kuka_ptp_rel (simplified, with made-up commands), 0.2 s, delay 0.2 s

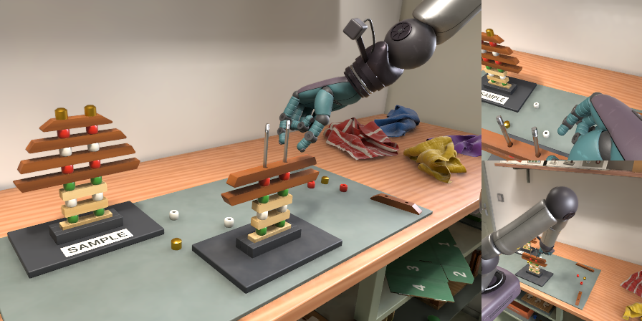R joints 62 53 52 126 -19 -9 -1, 478 32 198, 1 53 -85, 100 -2 0, 17, tips 15 24 124, 15 69 125, 6 43 73, -10 40 63, -22 40 58. Torso joints 852. Base. Camera 29 537 394, 71 -62 -33, -64 -77 4

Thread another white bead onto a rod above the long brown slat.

PTP_REL {A1 -9.90, A2 1.42, A3 -4.15, A4 -8.74, A5 0.22, A6 3.45, A7 -0.31}
GRIP(16.5)
SET_ring({ring_x 0.0, ring_y 0.0, ring_z 1.1})
